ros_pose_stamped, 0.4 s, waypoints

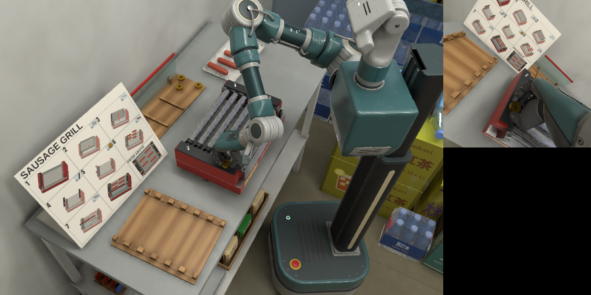R 424 51 129, 0 1 -100, 89 -46 0, 18, tips 13 31 124, 22 64 125, 3 64 124, -13 61 122, -28 63 109. Base. Camera 479 815 1196, -3 -61 -79, -100 4 1
pose: {position: {x: 0.4240, y: 0.0507, z: 0.1286}, orientation: {x: -0.856, y: -0.517, z: -0.003, w: 0.002}}
gripper: {position: 0.0184}
thumb: {thumb_x: 0.0129, thumb_y: 0.0307, thumb_z: 0.1237}
index: {index_x: 0.0219, index_y: 0.0645, index_z: 0.1248}
middle: {middle_x: 0.0035, middle_y: 0.0637, middle_z: 0.1241}
ring: {ring_x: -0.0128, ring_y: 0.0607, ring_z: 0.1220}
little: {little_x: -0.0278, little_y: 0.0626, little_z: 0.1095}
base: {forward: 0.0000, left: 0.0000, turn_left: 0.000}

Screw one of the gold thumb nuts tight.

pose: {position: {x: 0.4258, y: 0.0505, z: 0.1299}, orientation: {x: -0.996, y: -0.093, z: -0.001, w: 0.000}}
gripper: {position: 0.0043}
thumb: {thumb_x: 0.0200, thumb_y: 0.0578, thumb_z: 0.1126}
index: {index_x: 0.0207, index_y: 0.0494, index_z: 0.1199}
middle: {middle_x: 0.0039, middle_y: 0.0581, middle_z: 0.1220}
little: {little_x: -0.0277, little_y: 0.0625, little_z: 0.1095}
base: {forward: 0.0001, left: -0.0010, turn_left: 0.001}
